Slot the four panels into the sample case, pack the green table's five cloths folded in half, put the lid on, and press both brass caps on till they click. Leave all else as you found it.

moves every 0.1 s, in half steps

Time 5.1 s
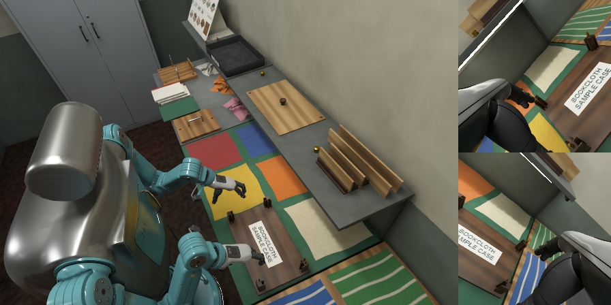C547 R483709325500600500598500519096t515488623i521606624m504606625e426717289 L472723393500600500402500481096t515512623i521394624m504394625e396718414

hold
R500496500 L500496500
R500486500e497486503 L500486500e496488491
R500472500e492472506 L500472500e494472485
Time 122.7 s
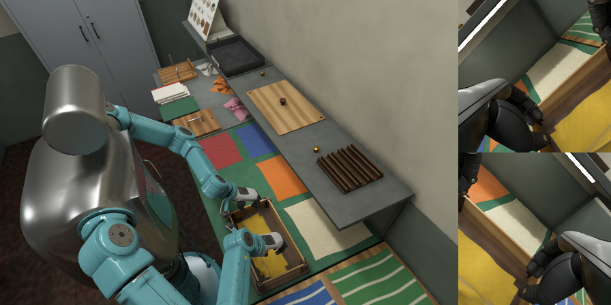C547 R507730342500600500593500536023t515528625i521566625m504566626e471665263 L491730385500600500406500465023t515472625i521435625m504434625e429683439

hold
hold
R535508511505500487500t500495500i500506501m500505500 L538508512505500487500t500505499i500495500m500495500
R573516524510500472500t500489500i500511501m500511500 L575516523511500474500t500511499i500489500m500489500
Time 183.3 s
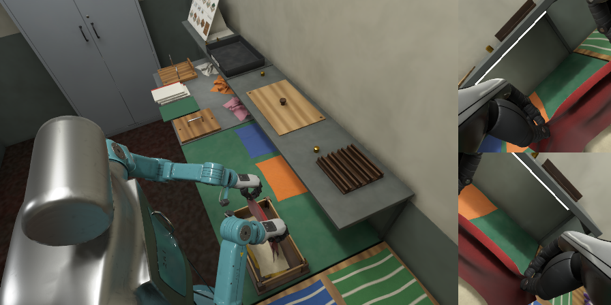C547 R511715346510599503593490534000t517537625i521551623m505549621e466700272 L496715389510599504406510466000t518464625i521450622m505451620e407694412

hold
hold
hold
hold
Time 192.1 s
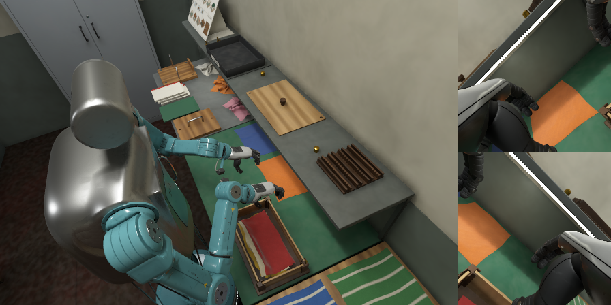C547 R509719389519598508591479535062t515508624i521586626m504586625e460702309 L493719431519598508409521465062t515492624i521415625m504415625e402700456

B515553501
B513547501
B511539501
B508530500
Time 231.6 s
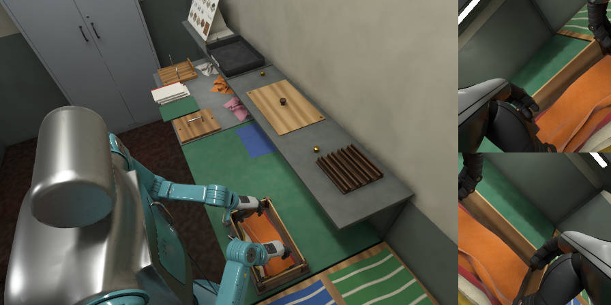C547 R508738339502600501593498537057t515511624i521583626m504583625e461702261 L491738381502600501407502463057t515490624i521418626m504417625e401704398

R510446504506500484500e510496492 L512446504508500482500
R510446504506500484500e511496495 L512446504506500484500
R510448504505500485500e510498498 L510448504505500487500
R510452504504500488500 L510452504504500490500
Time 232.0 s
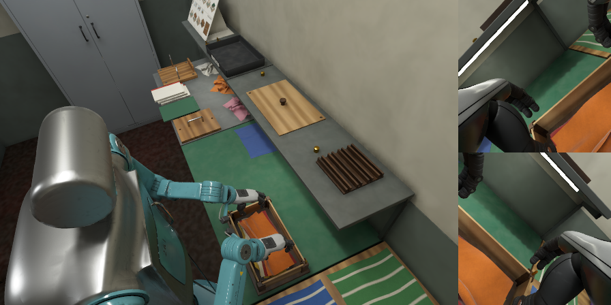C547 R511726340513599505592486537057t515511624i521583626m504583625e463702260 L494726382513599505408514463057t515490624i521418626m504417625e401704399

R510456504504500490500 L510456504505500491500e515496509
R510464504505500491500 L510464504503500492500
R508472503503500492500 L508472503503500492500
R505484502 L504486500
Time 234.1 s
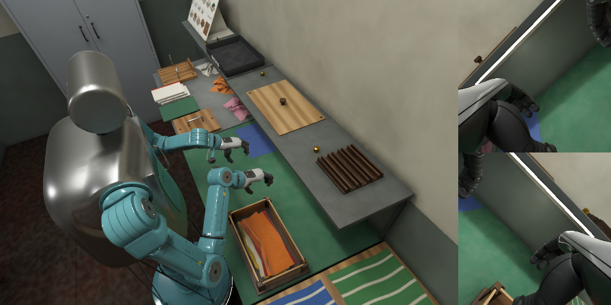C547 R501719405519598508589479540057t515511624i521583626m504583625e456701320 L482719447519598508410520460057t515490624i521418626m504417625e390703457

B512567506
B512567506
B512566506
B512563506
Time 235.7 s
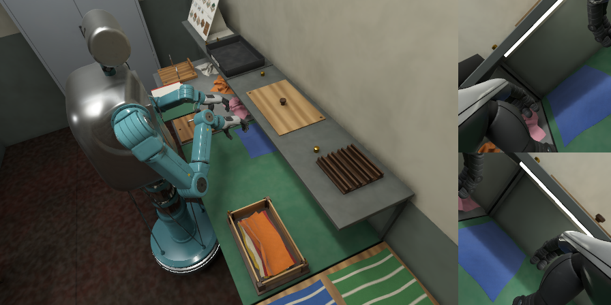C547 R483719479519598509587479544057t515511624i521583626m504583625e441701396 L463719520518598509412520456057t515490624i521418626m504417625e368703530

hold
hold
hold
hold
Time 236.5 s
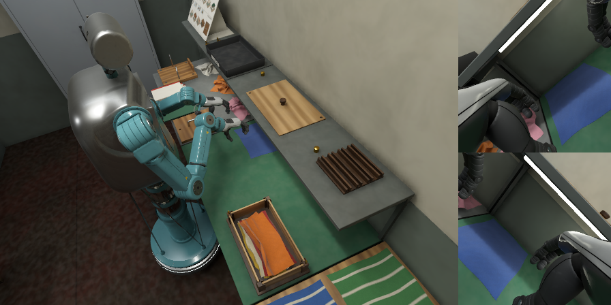C547 R483723480518598509588480544057t515511624i521583626m504583625e436706398 L463723520518598509412520456057t515490624i521418626m504417625e368707526

R500552500e448560522 L501552502e491554452
R500552500e452556520 L500552500e492552456
R500546500e458552520 L500546500e496548458
R500538500e462548523 L500538500e498546460
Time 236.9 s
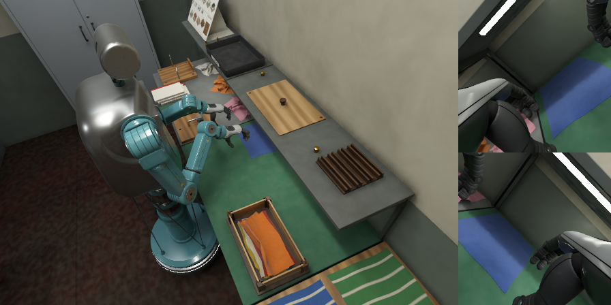C547 R483734480518598509587480544057t515511624i521583626m504583625e426718402 L463734520518598509412520456057t515490624i521418626m504417625e366719516

R500524500e464546528 L500524500e505544461
Re470526526 Le506524467
hold
R500498500
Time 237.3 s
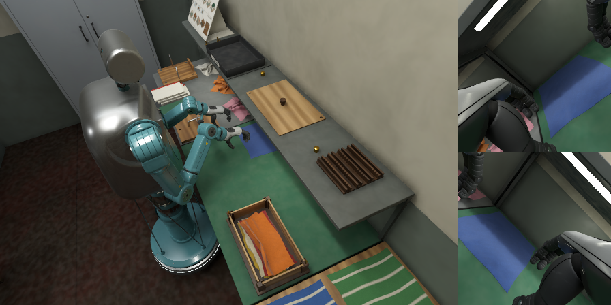C547 R483735480519598509587479544057t515511624i521583626m504583625e420724407 L463735520518598509412521457057t515490624i521418626m504417625e367724510

hold
hold
R512504508501500497500e517500495 L514504507501500497500e506500519
R528506514503502492500e537498489 L530506515503502492500e513498542
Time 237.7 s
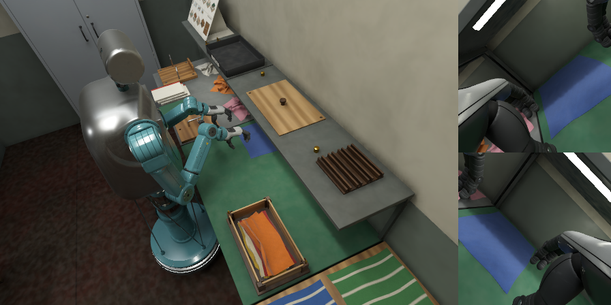C547 R485736481520597510587478544057t515511624i521583626m504583625e421724406 L465736521520598510413522457057t515490624i521418626m504417625e367724511

R543510521506504489500e555494486 L547508524506504489500e520494563
R553512528507504486500e564490486 L559512527505504487500e527488575
R563518530507504486500e571484494 L568516532505504487500e535482579
R566524533507506491500e572480502 L572520537505504487500e541478567
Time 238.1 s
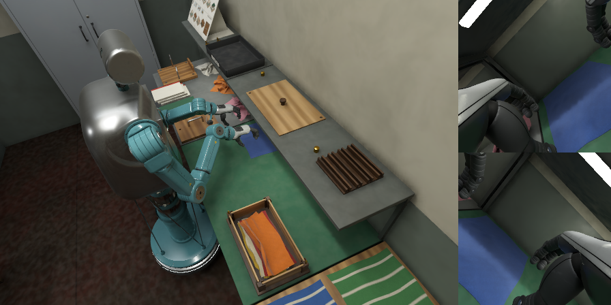C547 R497739487530595513586468539057t515511624i521583626m504583625e435722404 L478739528529595514414532461057t515490624i521418626m504417625e373722526

R565534531503506497500e572476511 L572530537502506495500e547480545
R564540528500504504500e560474525 L570538533498506501500e553482523
R561546527496504510500e544476538 L569544530495504509500e562478518
R559550527494504516500 L566550529493504514500e570466527
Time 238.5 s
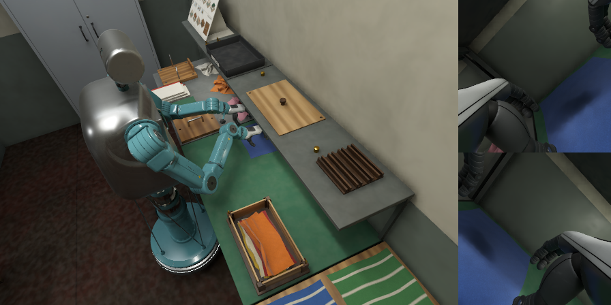C547 R510748493526596510589472536057t515511624i521583626m504583625e447716410 L493747535526596511412529463057t515490624i521418626m504417625e385717533

R554550525491502521500 L562554528491504519500e577460524
R548548521490502524500 L557552526490504524500e580458510
R537542517492502523500 L546544517490502524500
R529534512493500520500 L535536511491502521500
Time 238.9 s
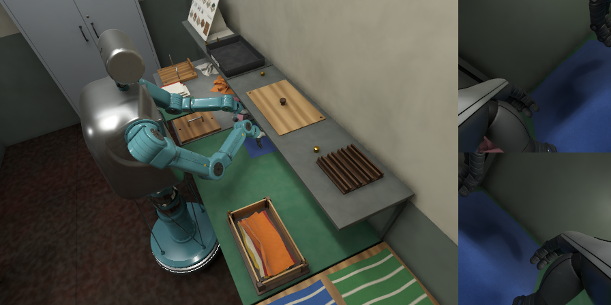C547 R519759497510599503593490536057t515511624i521583626m504583625e455709421 L503758540510599505408511463057t515490624i521418626m504417625e402709535

R520524507495500515500 L525526507494502516500
R513516505496500510500 L517518504494500511500
R508516503498500510500 L510518502495500509500
R503516503497500508500 L505516502497500508500
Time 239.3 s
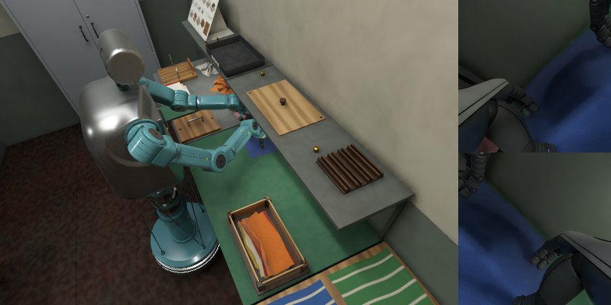C547 R522763498501600501593499536057t515511624i521583626m504583625e458705427 L506763541501600500407501464057t515490624i521418626m504417625e411703533

R503514501 L501514502
R500510500 L499512498
R500508500 L499510498
R500506500e506496498 L502506499
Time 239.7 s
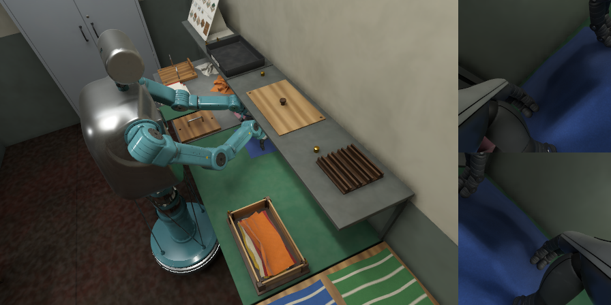C547 R522764498501600500593500536057t515511624i521583626m504583625e459703429 L506765541500600500407500463057t515490624i521418626m504417625e412702532

L500506500
Li500499500
Lt500499500
hold
Lt501492500i500507500m500508500
Lt502483500i501510500m500509501
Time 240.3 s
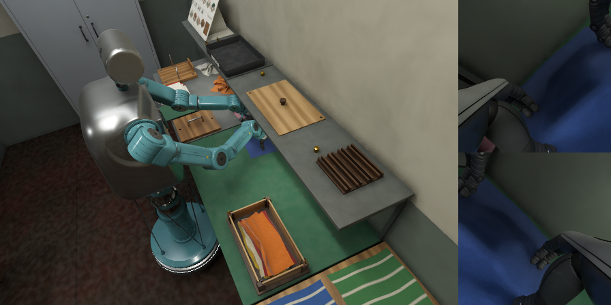C547 R522764498501600500593500537057t515510624i521583626m504583625e459703429 L506765540500600500407500463057t515490624i521418625m504418625e412702532

Ri500501499 Lm500509501
Lt502486500i500510500m500509500
Rt500500501 Li500507500m500509500
hold
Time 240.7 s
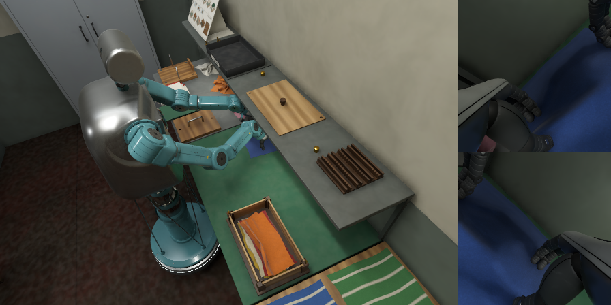C547 R522764498500600500593500537058t515510624i521583625m504583625e459703429 L507764540500600500407500463033t516477625i521430626m504429626e412702532

Ri500500501
R500506500
hold
Ri500499500
Rt501502500i500498500m500499501
Rt501506499i500495499m500498500
Rt501511499i500493500m500496500
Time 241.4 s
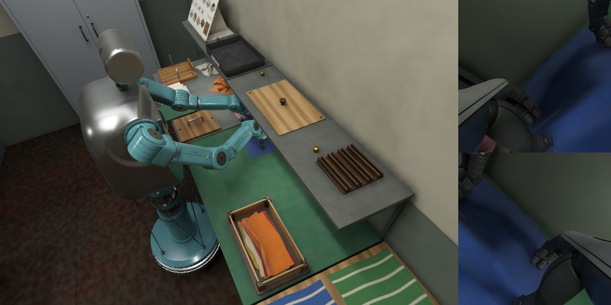C547 R522764498500600500593500537056t515511625i521581625m504583625e459703429 L506764540500600500407500463029t516476625i522432626m504432626e413702532

Rt500505500i500494500m500493500
Rt502515500i500491501m500491501
Ri500491500m500491500
Ri500492500m500490500
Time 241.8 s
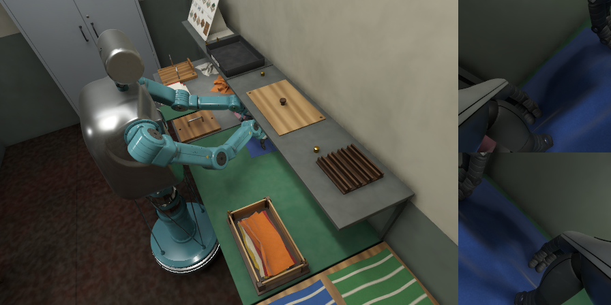C547 R522764498500600500593500537040t515519625i521572626m504576626e459703429 L506764540500600500407500463029t516476625i522432626m504432626e412702532

Rm500491499
hold
hold
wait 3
Lt502486499i500507500m500509500
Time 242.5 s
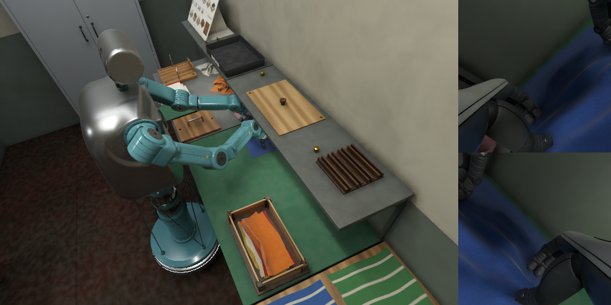C547 R521764498500600500593500537032t515521625i521568626m504567625e459703429 L506764540500600500407500463029t516476625i522432626m504432626e412702532

Li500510499m500511497
Lt502485499i500510498m501512496
Lt501490499i499511497m501512495
Lt501487498i499511497m501510497
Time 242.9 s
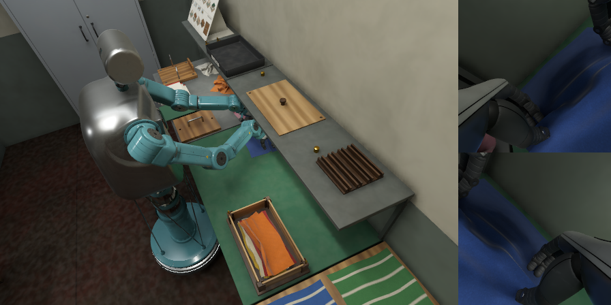C547 R521764498500600500593500537031t516521625i521568626m504567625e459703429 L506764540500600500407500463006t518464625i521443624m504444622e412702532

Lt501481495i499509498m500508498
Lt501478492i500506498
hold
Lt500479492
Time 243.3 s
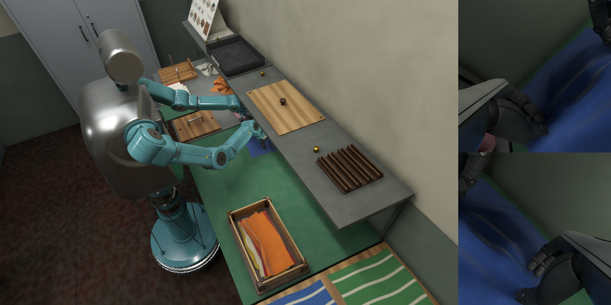C547 R521764498500600500593500537031t516521625i521568626m504567625e459703429 L506765540500600500407500463000t517460625i522446624m504450622e412702532

Lt499479491
hold
Lt498480490
Lt498481490
Ri500498500m500497500 Lt498483490
Rt502515499i500490499m500490498 Lt500492497
Rm500490498 Lt502496499
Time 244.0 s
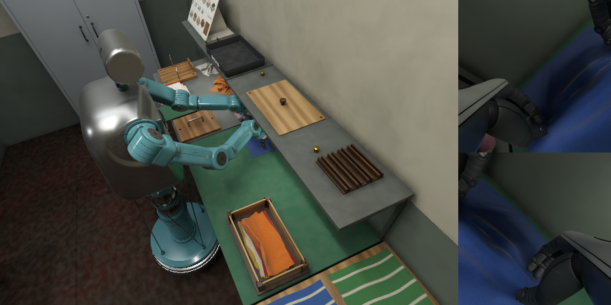C547 R521764498500600500593500537024t516523626i521563625m504562624e459703429 L506765540500600500407500463000t517460624i522447623m504450621e412702532

Rt502516499i500489498m500489497 Lt502496500i499506498
Rt502518498i500489497m500490497 Lt502497500
Rt502517497i499490497m500491497
Rt502514497 Lt502494498
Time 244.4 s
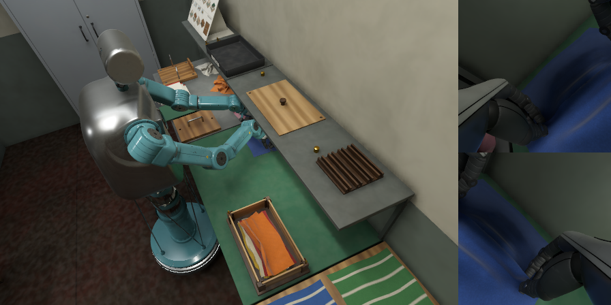C547 R521764498500600500593500537000t517534625i521550622m504550621e459703429 L506765540501600500407501463000t517461625i521447624m504450621e412702532

Rt502511497 Lt502492497
Lt502489496
hold
Rt502508498 Lt502494498
Lt502496499
hold
Lt502494498
R503504497 L498502501t502491497
R503502497 L498498501t502487496
R502496499 L499492503t502493498
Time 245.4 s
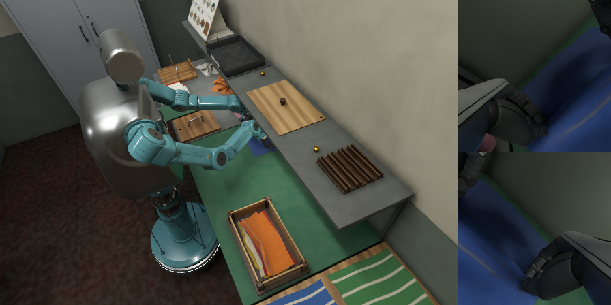C547 R522764498500600500593500537000t517535625i520550622m504549621e459703428 L506764540500600500407500463000t517460624i521447624m504450621e412702532

R502490499t501508498 L501488502t502495499
R502484499 L500484500t502496499
R499484498 L500482500t502496499
R499484498501500497500 L499484498501500497500
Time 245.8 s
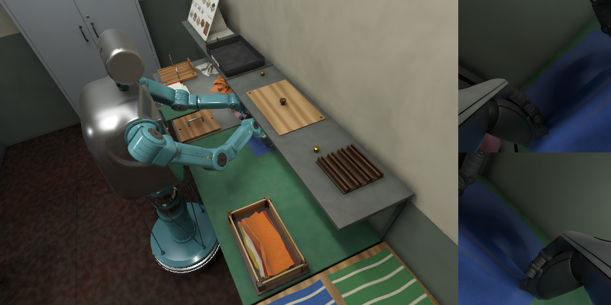C547 R522761498501600500593500537000t517536625i520550623m504549621e460703427 L506761541500600500407500463000t517461625i521447624m504451621e411702533

R497484499502500495500 L497484499502500495500
R496482500504500490500 L492482497504500490500
R490480498507500486500 L490478496506500484500
R490476496508500482500 L487476495508500482500
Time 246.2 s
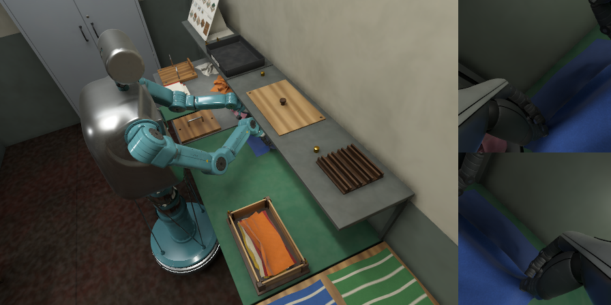C547 R521757497508600503593492536000t517536625i520550623m504549621e458706423 L505757540508600503407508463000t517461625i521447624m504451621e406706535

R487474495508500482500 L484474494507500480500
R484470494508500482500 L481470491507500480500
R481466491507498480500 L476464490509498479500
R478460490507498480500 L471456488509498479500
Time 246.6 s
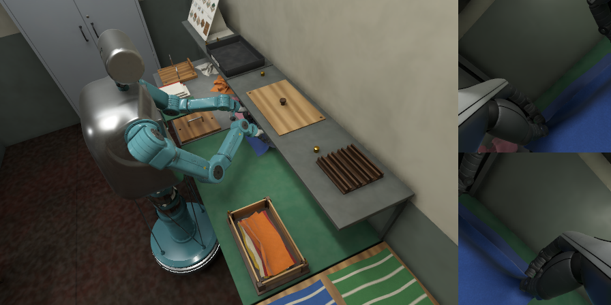C547 R518750496522597508590477536000t517536625i520550623m504549621e454711417 L502750539523597509410524464000t517461625i521447624m504451621e396711536

R476454488509498481500 L468452485508498482500e453520507
R470452486508498482500 L465452484508498484500e457516505
R468452485506498484500 L464452482506498484500t501496499e459516500
R465454484505498487500e491510467 L462454481504496488500e462514497
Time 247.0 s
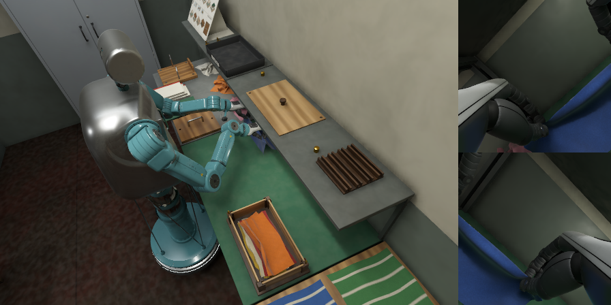C547 R513740493535593514586462535000t517536625i520550623m504549621e450715409 L495739535535592515415538464000t517461625i521447624m504451621e386715536

R463456483502496490500 L458458478503496492500
R457466479 L454468478
R453476476499498503500 L449478476500498504500
R449484476499498507500 L444486476499498507500
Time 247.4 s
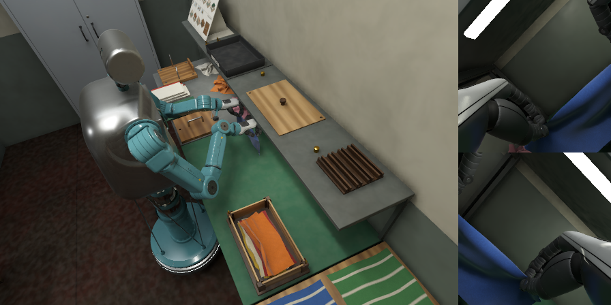C547 R504732489538591516583459537000t517536625i520550623m504549621e447717403 L485732531537591516416541463000t517462625i521448624m504451621e379718535

R448488474497498508500 L445490473498498505500
R451492475 L448494474498498505500
R454494478498498501500 L454494478
R465496484498498501500e490504480 L464496482499498503500e477504497
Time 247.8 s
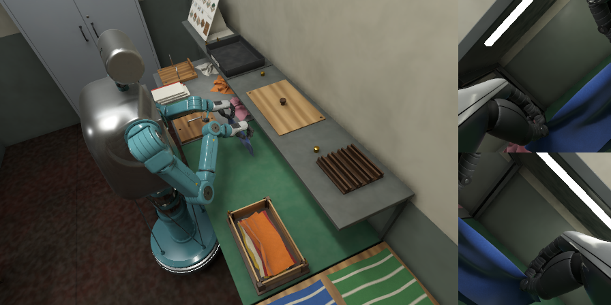C547 R493730484535593516584462539000t517536625i520550623m504549621e443719398 L474730525534593516416538462000t517462625i521448624m504451621e372720533

R476498488 L473498487e484502498
R486500493 L486500493500498500500e490502498
L495500498
hold
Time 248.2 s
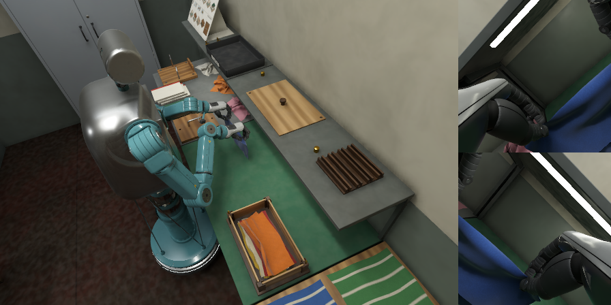C547 R489730482534593516584463539000t517536625i520550623m504549621e442719397 L470730524534593516416538460000t517462625i521448624m504451621e370720533

hold
hold
hold
hold
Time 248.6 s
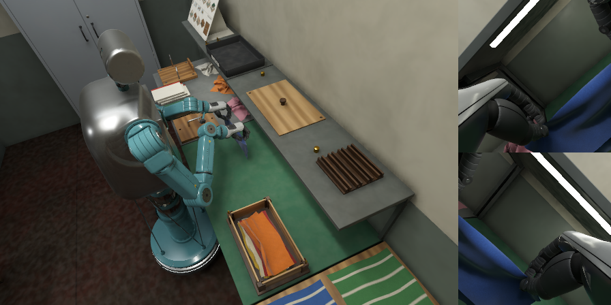C547 R489730482534593515584463539000t517536625i520550623m504549621e442719397 L470730524534593516416537460000t517462625i521448624m504451621e370720533

R500494500e484500504 L500494500e498500484
R500478500e456496514 L500480500e492494460
R500462500e438484522 L500462500e489480444
R498452501e435472525 L499450498e492470440
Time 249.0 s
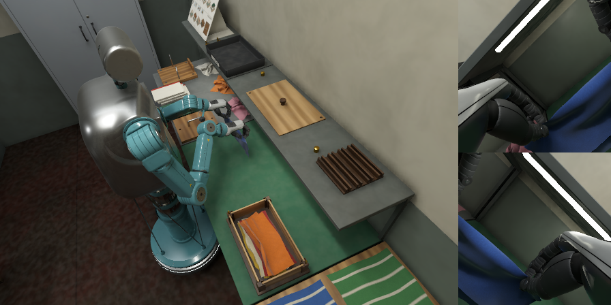C547 R489725482534593516584463539000t517536625i520550623m504549621e434718400 L470725524534593516416537460000t517462625i521448624m504451621e368718526

R500448500e440466527 L500448500e496464443
R500450500e448464526 L501452502e496462450
R500458500e449462523 L500458500e496462454
R500468500e450462521 L500468500e492462456
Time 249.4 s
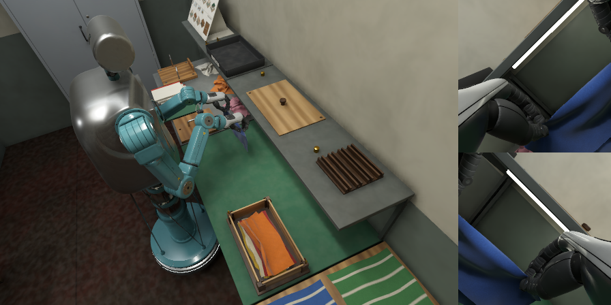C547 R489715482534593516584463539000t517536625i520550623m504549621e423710406 L470715524534593516416537461000t517462625i521448624m504451621e368710515

Re454472519 Le491472458
hold
Re489500505
hold
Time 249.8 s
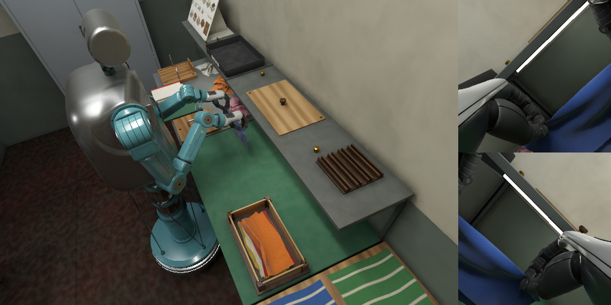C547 R489713482534593515584463539000t517536625i520550623m504549621e417706408 L470713524534593516416537460000t517462625i521448624m504451621e366707510

hold
hold
hold
hold
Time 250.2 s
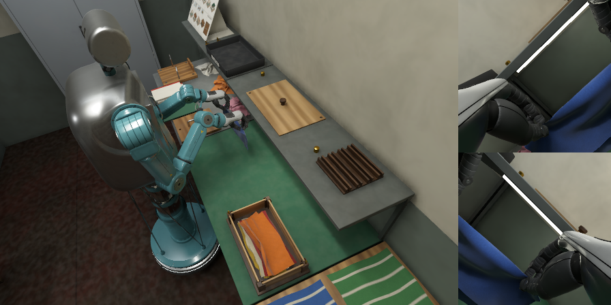C547 R489713482534593515584463539000t517536625i520550623m504549621e416706409 L470713524534593516416537460000t517462625i521448624m504451621e367707510

Re519500488
hold
hold
hold
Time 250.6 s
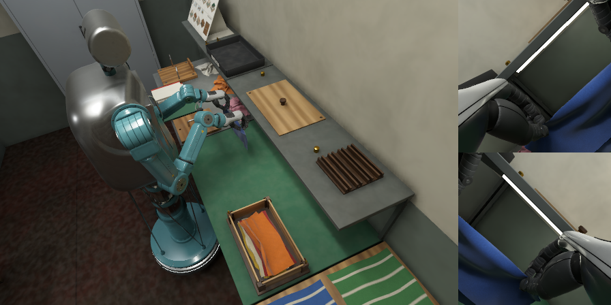C547 R489713482534593515584463539000t517536625i520550623m504549621e419706407 L470713524534593516416537460000t517462625i521448624m504451621e367707510

hold
B499497500
B498490499
B497482499
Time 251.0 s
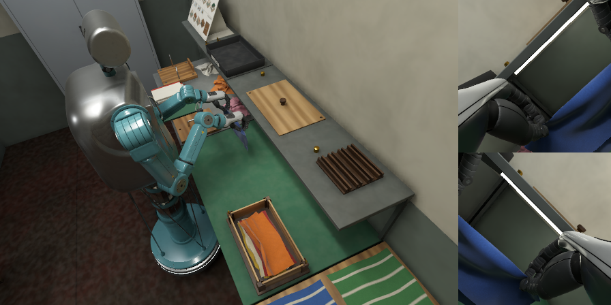C547 R490713480534593515584463539000t517536625i520550623m504549621e419706405 L471713521534593516416537461000t517462625i521448624m504451621e367707508

B495475498
B493467497
B492460497
B491455497
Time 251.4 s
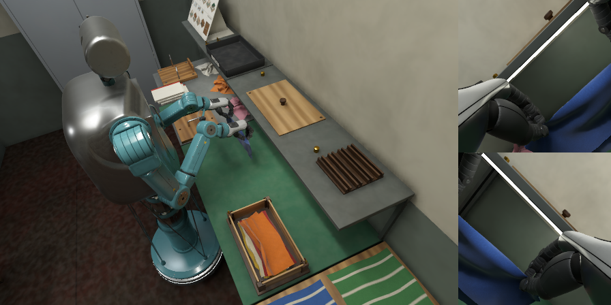C547 R494713463534593515585463538000t517536625i520550623m504549621e422706391 L475713505534593515416537461000t517462625i521448624m504451621e371707494

B490449496
B489444496
B488440496
B487438495
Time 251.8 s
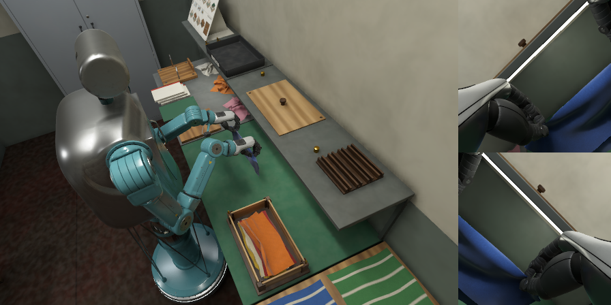C547 R501713436534593515585463537000t517536625i520550623m504549621e428706366 L482713478534593515415537462000t517462625i521448624m504451621e378707470

B486435495
B486433495
B487433495
B487433495
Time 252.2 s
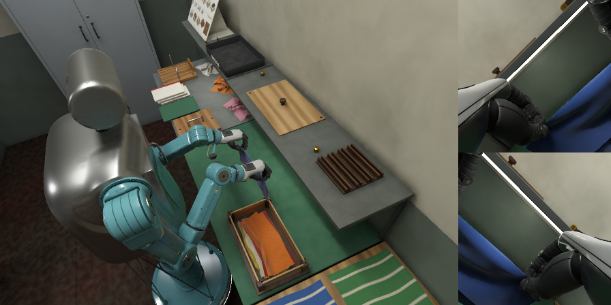C547 R508713404535593514586463536000t517536625i520550623m504549621e434706335 L490713446534593515415537464000t517462625i521448624m504451621e385707440

B487434495
B487437495
B487440496
B488444496
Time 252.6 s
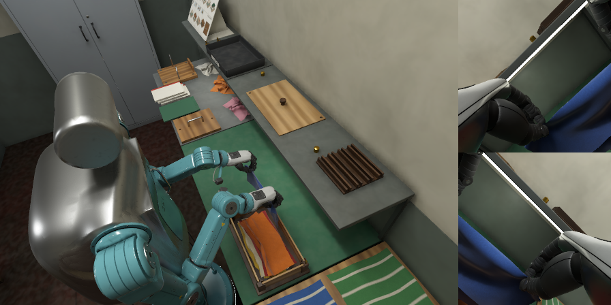C547 R513713374535593514586463535000t517536625i520550623m504549621e439706306 L496713416535593514414537465000t517462625i521448624m504451621e392707411

B490448496
B491454496
B492460497
B493466498
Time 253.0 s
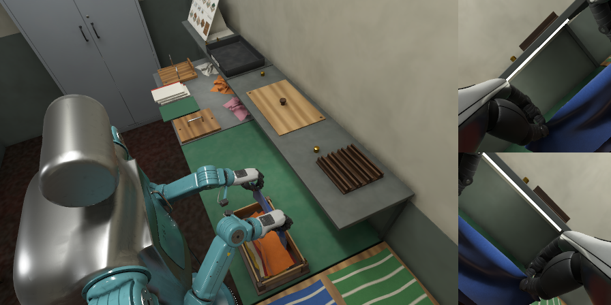C547 R518713353535593513586463534000t517536625i520550623m504549621e442706284 L501713395535593514414537466000t517462625i521448624m504451621e397707390

B494473498
B496481498
B498489499
hold
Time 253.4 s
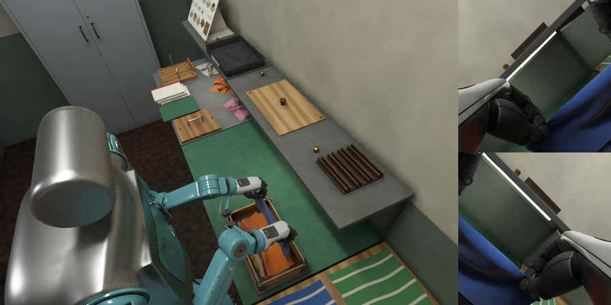C547 R519713345535593513587463533000t517536625i520550623m504549621e444706275 L503713387535593514414537466000t517462625i521448624m504451621e398707381

hold
hold
hold
hold
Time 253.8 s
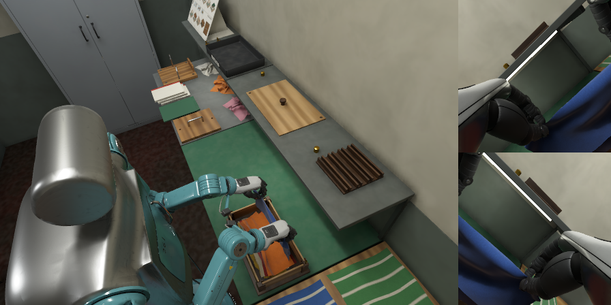C547 R519713345535593513587463533000t517536625i520550623m504549621e444706275 L503713388535593513414537466000t517462625i521448624m504451621e398707381

hold
hold
hold
hold
